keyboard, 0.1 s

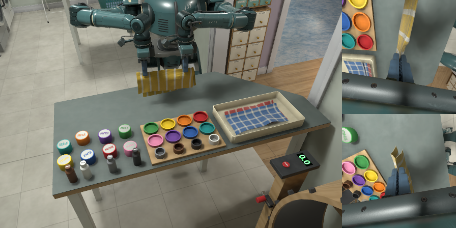R -125 640 974, -1 100 -6, -12 6 99, 2. L 46 641 997, 1 100 -5, -12 5 99, 3. Base. Camera 822, -2 67 74, 100 2 0

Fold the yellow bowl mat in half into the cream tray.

R> d11 r1 w4 e1 x2 L> d11 r1 w1 e1 x2
